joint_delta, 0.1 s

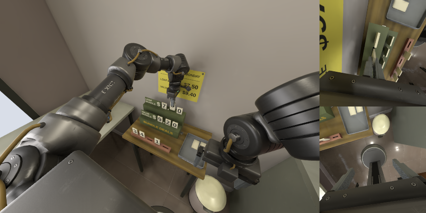R joints 118 6 -88 136 -72 23 -136, 313 -49 312, 0 0 -100, 0 -100 0, 110. L joints 106 14 -126 58 -70 30 47, 665 248 223, 0 0 -100, -100 -4 0, 5. Torso joints 799. Base. Camera 124 42 684, 66 38 -65, 50 -87 0

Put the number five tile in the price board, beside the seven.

L496498499496502500500501 B500500500
